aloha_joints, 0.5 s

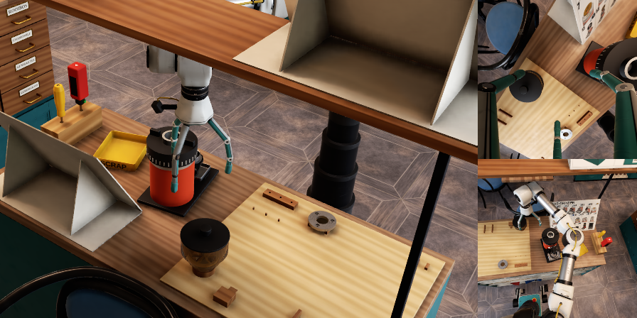R joints 93 26 -82 63 -93 98 29, 651 -108 1068, 1 0 -100, -99 -14 -1, 154, tips 0 -83 199, 72 42 200, -72 42 200. Torso joints 402. Base. Camera 1653 625 1991, -70 -42 -58, -55 83 6
[1.626, 0.460, -1.436, 1.107, -1.618, 1.714, 0.507, 0.88, 0.000, -0.083, 0.199, 0.072, 0.042, 0.200, -0.072, 0.042, 0.200, 0.402, 0.000, 0.000, 0.000]

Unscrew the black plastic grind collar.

[1.612, 0.721, -1.401, 1.399, -1.588, 1.761, 1.715, 0.88, 0.000, -0.083, 0.200, 0.072, 0.042, 0.200, -0.072, 0.042, 0.200, 0.402, 0.000, 0.000, 0.000]
